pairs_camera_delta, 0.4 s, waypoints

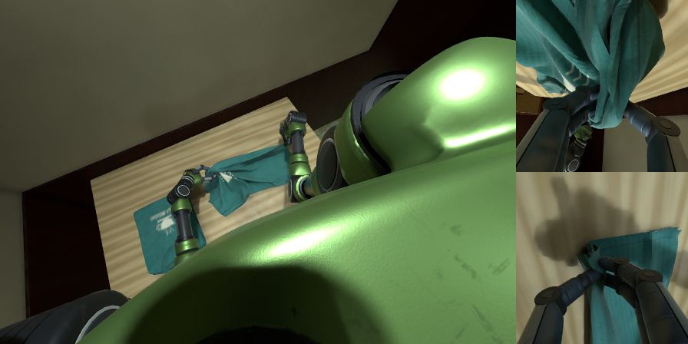R 169 -171 1015, 11 54 84, 46 72 -52, 0, tips 0 -8 144, 12 4 146, -12 5 146. L -238 5 907, 58 -17 79, -61 -74 29, 8, tips 0 20 145, 12 -5 147, -12 -6 148. Base. Camera 975, 0 -36 -93

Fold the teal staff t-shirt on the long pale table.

R: position x=-2 y=+1 z=-1 rotation rx=-0.1 ry=+0.0 rz=+0.1 thumb thumb_x=+0 thumb_y=+26 thumb_z=-16 index index_x=+0 index_y=-21 index_z=-12 middle middle_x=+0 middle_y=-21 middle_z=-12 | L: position x=-2 y=+1 z=-2 rotation rx=+0.4 ry=+0.4 rz=-0.4 grip=-8 thumb thumb_x=+0 thumb_y=-12 thumb_z=-4 index index_x=+0 index_y=+10 index_z=-4 middle middle_x=+0 middle_y=+11 middle_z=-5 | base forward=+0 left=+0 turn_left=+0.0
